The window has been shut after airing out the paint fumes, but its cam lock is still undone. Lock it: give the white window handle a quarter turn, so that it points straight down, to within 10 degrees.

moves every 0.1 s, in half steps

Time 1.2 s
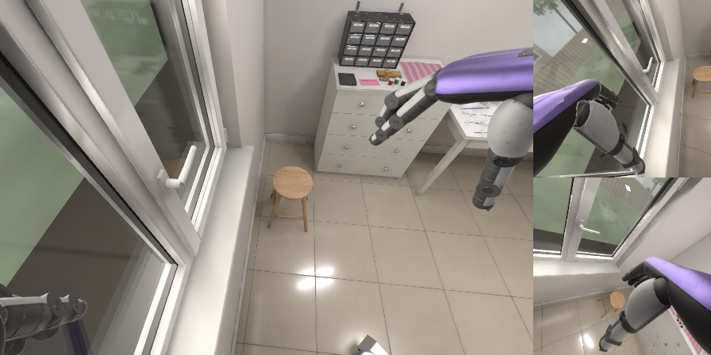C552 R573589325500600500437500578168t526481716i537682718m507683719r478684713l451681680e702535354 L455584244500600500563500422168t526518716i537318718m507317719r478316713l451319680e454570112

R504498499t500501500i500499500m500499500r500499500 L503498497
R501498497498502501500t500509501i500491501m500491500r500491500l500494504
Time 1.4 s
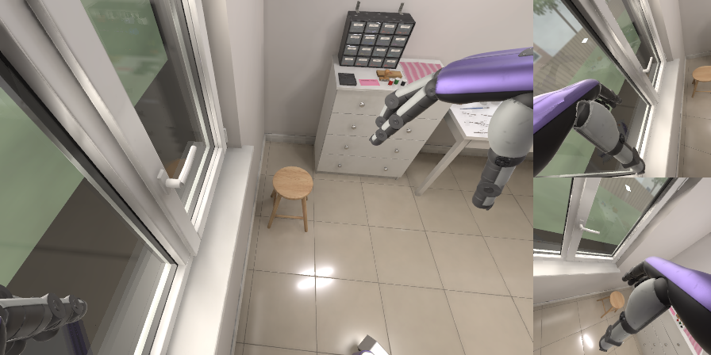C552 R573589325500600500437500578168t526483716i537680719m507682719r478683713l451680680e702535354 L456584244500600500563500422168t526518716i537318718m507317719r478316713l451319680e454570112

R496500499497504503500t500512501i500485501m500488500r500488500l500491505
R488504502491506505500t500515501i500487500m500488500r500488500l500494503
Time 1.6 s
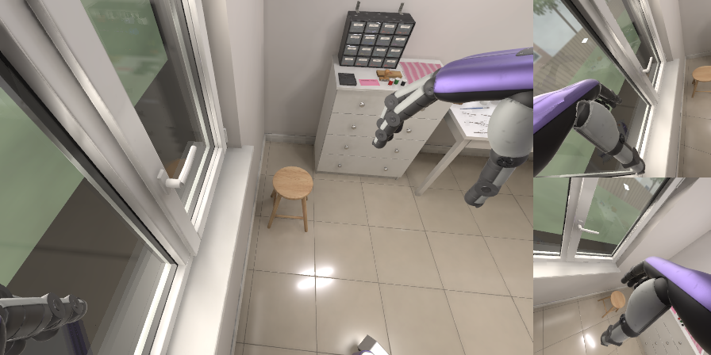C552 R572590326499600498439501579152t526493717i537669720m507673719r478673713l451674684e702535354 L456584244500600499563500422168t526518716i537318718m507317719r478316713l451319680e454570112

R482506508486510509500t500513500i500489500m500488500r500488500l501496502
R473508515481516513500t500512500i500488500m500488500r500488500l501491504
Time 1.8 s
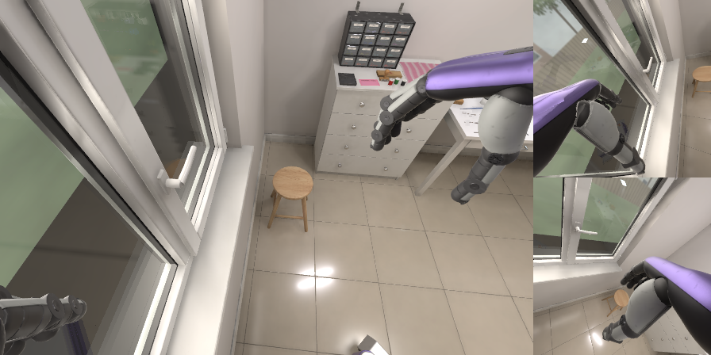C552 R569591327495600492443504582135t526502718i537662719m507665719r478665713l452669686e702537355 L455584244500600500563500422168t526518716i537318718m507317719r478316713l451319680e454570112

R468512517476518516500t500512500i500488500m500488500r500488500l500488505
R459518522474520517500t500513500i500489500m500488500r500488500l500489504
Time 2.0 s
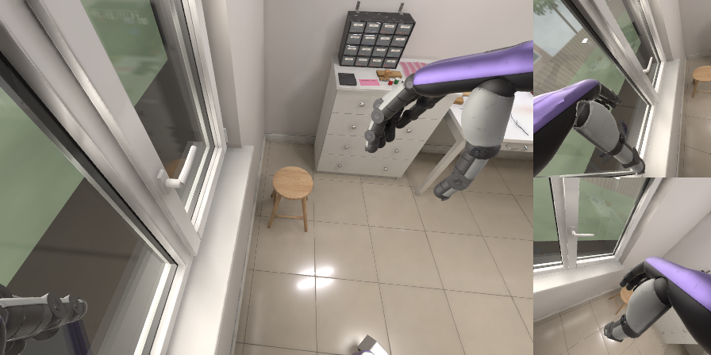C552 R564592328489598482448509585119t526510718i537653719m507657719r478657713l452660690e702541357 L456584244500600500563500422168t526518716i537318718m507317719r478316713l451319680e454570112

R449522525475522519500t500511500i500488500m500488500r500488500l500489502
R444524527475522519500t500510500i500488500m500488500r500488500l500488501
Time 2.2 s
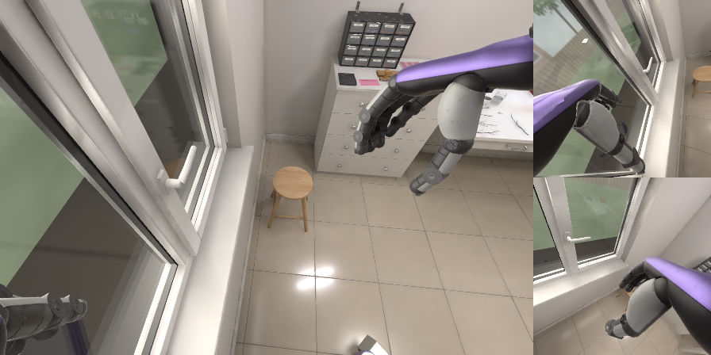C552 R557595331481595474455516588104t526517718i537645719m507648719r478649713l452652691e701546358 L456584244500600500563500422168t526518716i537318718m507317719r478316713l451319680e454570112

R443528525475522519500t500510500i500488500m500488500r500488500l500488500
R444528527477522518500t500510500i500488500m500488500r500488500l500489500
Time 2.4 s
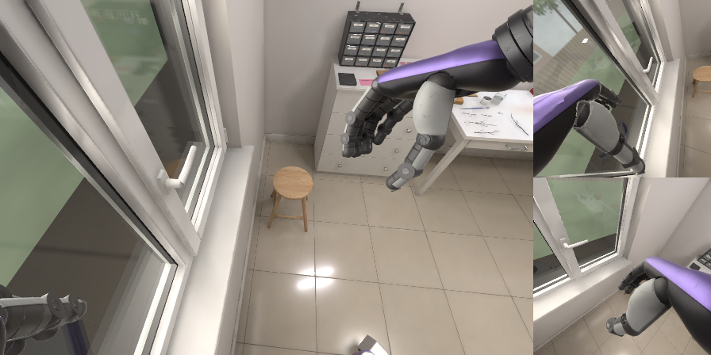C552 R550598334474590466461523589089t526523718i537637720m507640719r478641713l452643691e700551359 L455584244500600500563500422168t526518716i537318718m507317719r478316713l451319680e454570112

R444528527477522520500t500509500i500488500m500488500r500488500l500489500 L503498497
R444528527477524520500t500509500i500488500m500488500r500488500l500489500
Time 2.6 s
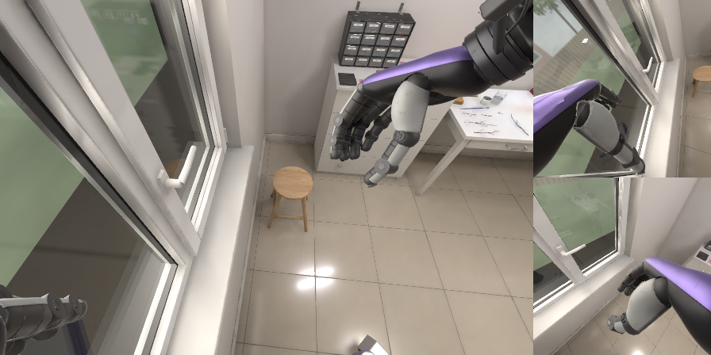C552 R543601337466585459467529590075t526529718i537629720m507632719r478633713l452636691e699556360 L456584244500600500563500422168t526518716i537318718m507317719r478316713l451319680e454570112

R445530525477524520500t500509500i500488500m500488500r500488500l500489500
R445530525475524521500t500509500i500495500m500488500r500488500l500489500
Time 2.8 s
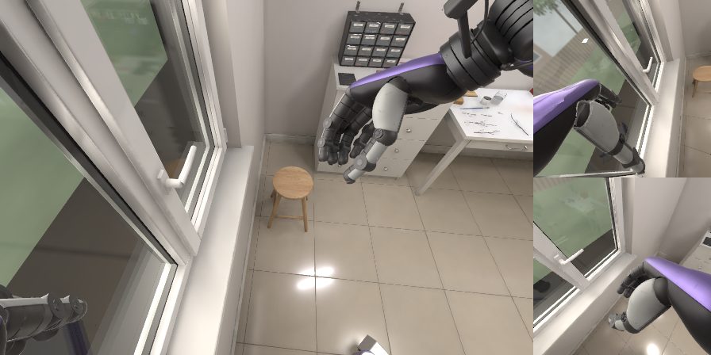C552 R536604339457578455472536589061t526535718i537621720m507624719r478624713l452629691e697562361 L455584244500600500563500422168t526518716i537318718m507317719r478316713l451319680e454570112

R443530525475524521500t500510500i500495500m500495500r500495500l500496500e475554502
R443530525477524518500t500499500i500499500m499500500r500497500l500496500e470552499
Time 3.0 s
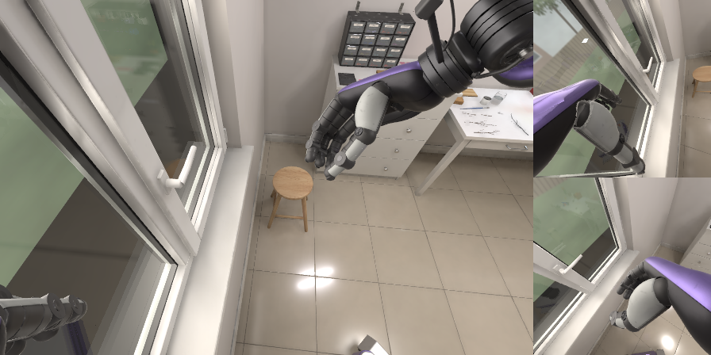C552 R529607342448570451477544587053t527541718i537620720m507620719r478621713l452625691e696567361 L456584244500600500563500422168t526518716i537318718m507317719r478316713l451319680e454570112

R445530525477524518500t500504499i500494499m500498499
R444530523477524520500t500504500i500499500m500497500
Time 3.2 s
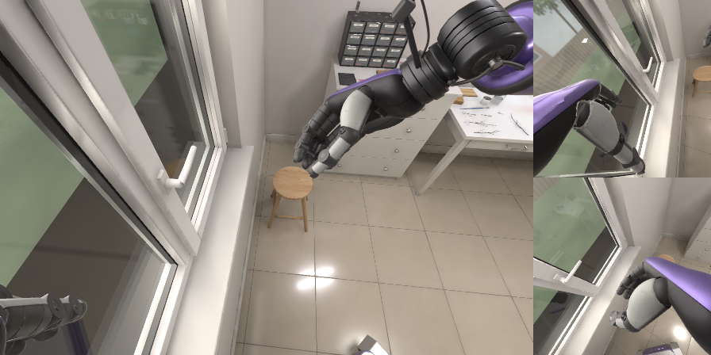C552 R522610345440562449481551584051t527541717i537617719m507620719r478620713l452623691e694572361 L455584244500600500563500422168t526518716i537318718m507317719r478316713l451319680e454571112

R444530521477524520500r500499500
R443530519475524519500t500503500
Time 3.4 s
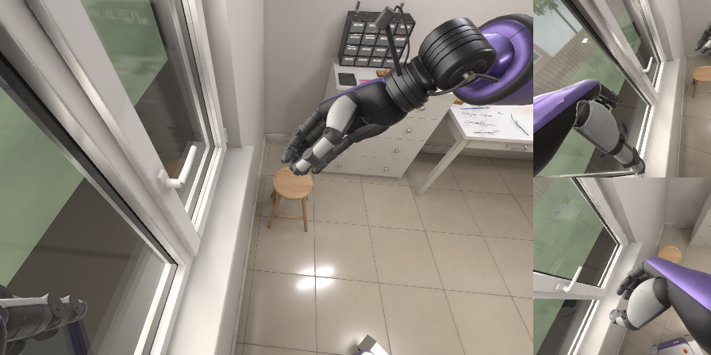C552 R516612347434555448483556581048t527544718i537618719m507618719r478619713l452623691e692578361 L456584244500600500563500422168t526518716i537318718m507317719r478316713l451319680e454571112

R441528520475524519500t500507498i500496499m500498499
R441528520477524518500t500501500i501500500m500500499
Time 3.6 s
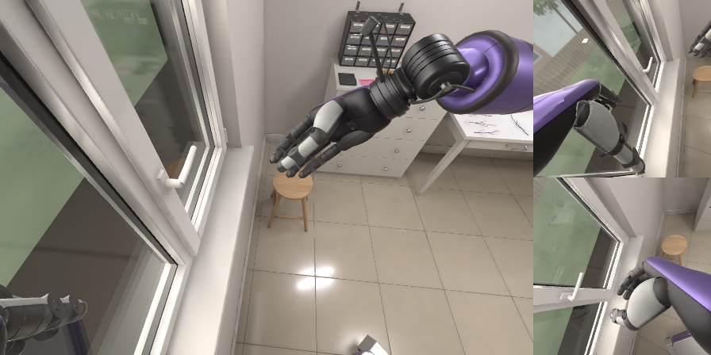C552 R507616350425543449486565575042t527548716i537616719m507617719r478619713l452623691e689584360 L456584244500600500563500422168t526518716i537318718m507317719r478316713l451319680e454571112

R441528518477524518500i500501500m500501500
R440526516475526519500m500501501
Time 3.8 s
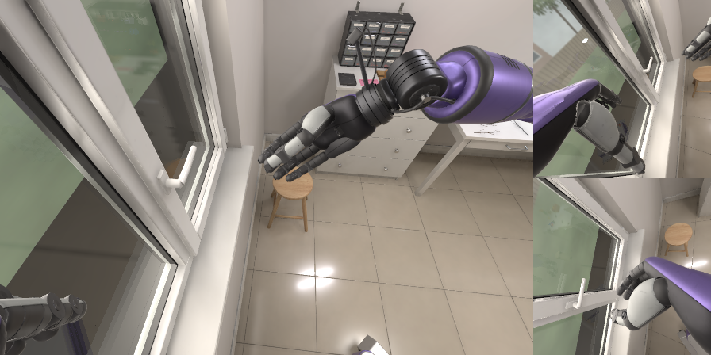C552 R500618353419533452488572569046t527546717i537618719m507618719r478619713l452623691e686589359 L455584244500600500563500422168t526518716i537318718m507317719r478316713l451319680e454571112

R439526514474526517500
R439524512476524516500
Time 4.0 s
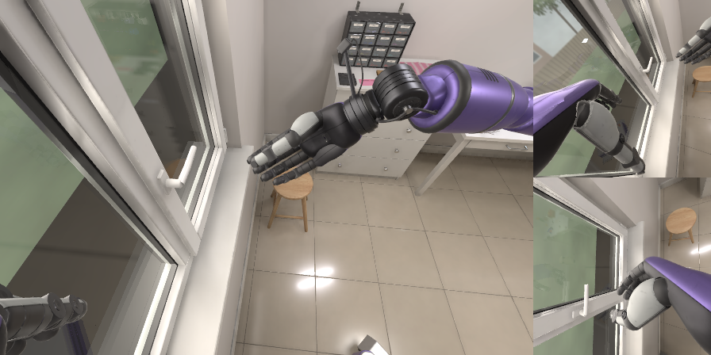C552 R494620355415525455489577563046t527545718i537618719m507618719r478619713l452623691e683595358 L456584244500600500563500422168t526518716i537318718m507317719r478316713l451319680e454571112

R440520510477524518500
R446516508477526518500
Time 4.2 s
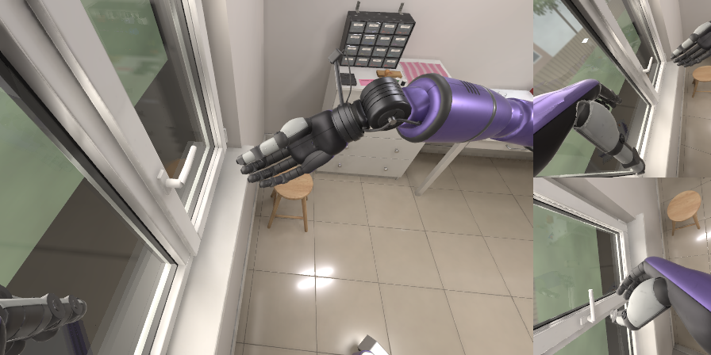C552 R485623357409513461488583555046t527545718i537618719m507618719r478619713l452623691e678600356 L455584244500600500563500422168t526518716i537318718m507317719r478316713l451319680e454571112

R451514504474526517500
R454512501474524517500
